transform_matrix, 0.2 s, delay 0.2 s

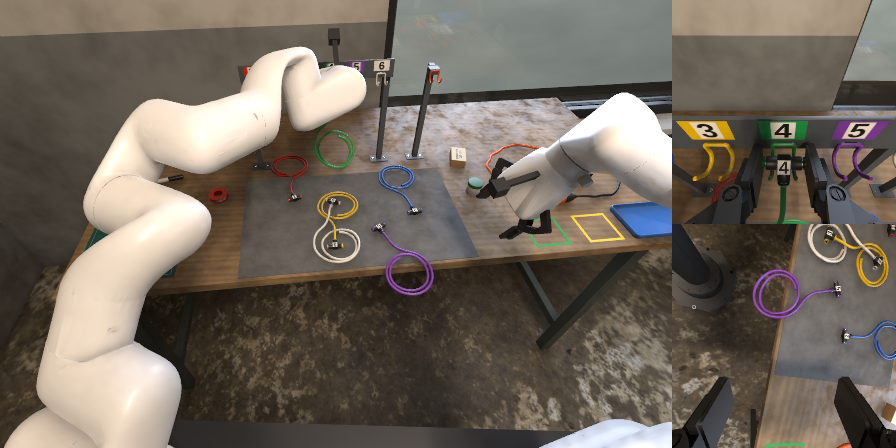R 493 -308 189, 10 43 -90, 92 31 25, 89. L 841 33 297, 92 12 -37, 13 -99 0, 39. Camera -22 2 704, 68 2 -73, 3 -100 0
right matrix: -0.389 0.915 0.103 0.493 0.848 0.313 0.427 -0.308 0.359 0.253 -0.898 0.189; gripper: 0.089
left matrix: 0.368 0.135 0.920 0.841 0.051 -0.991 0.124 0.033 0.928 0.001 -0.372 0.297; gripper: 0.039

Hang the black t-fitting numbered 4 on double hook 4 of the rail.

right matrix: -0.389 0.915 0.103 0.493 0.848 0.313 0.428 -0.308 0.359 0.253 -0.898 0.189
left matrix: 0.365 0.134 0.921 0.842 0.050 -0.991 0.124 0.033 0.930 0.001 -0.368 0.292; gripper: 0.054
